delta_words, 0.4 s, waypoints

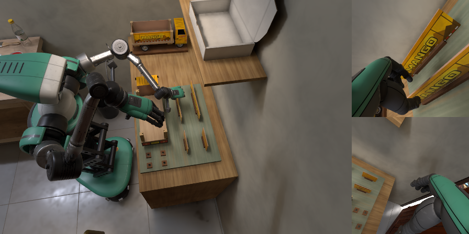R -99 649 372, 0 100 0, 100 0 -1, 96, tips 15 -12 123, 21 106 124, 4 106 125, -13 107 122, -28 104 102. L 36 1151 813, -1 90 43, -97 9 -23, 20, tips 15 -22 124, 15 -72 126, 6 -43 74, -10 -40 66, -22 -39 60. Base. Camera 1275, 2 87 50, 100 -2 0

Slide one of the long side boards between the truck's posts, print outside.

R right 0 L down 18 close 8t500495500i501509499m500500499r500500500l500500500 B500500500
